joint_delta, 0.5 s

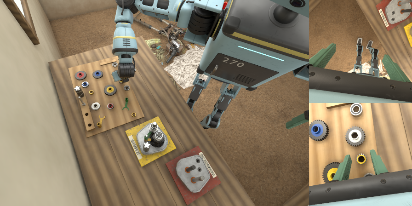R joints 108 95 -127 115 -120 83 162, 204 -578 815, -33 -37 -87, -74 67 0, 45. L joints 120 40 -66 113 110 -114 79, 394 177 1181, 0 0 -100, 0 -100 0, 110. Torso joints 459. Base. Camera 724 -252 1624, -47 -9 -88, -34 93 9

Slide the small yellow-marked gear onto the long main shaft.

R469456477465500446529500 B500500500
